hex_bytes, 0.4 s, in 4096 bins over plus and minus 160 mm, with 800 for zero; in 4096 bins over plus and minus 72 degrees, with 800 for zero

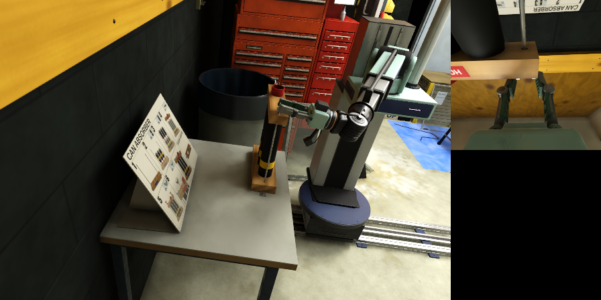R 219 389 874, -98 -17 11, -11 0 -99, 37. Camera 731, 5 54 84, 100 -9 0

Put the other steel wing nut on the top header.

8338007F77FF7FC7FBB6E
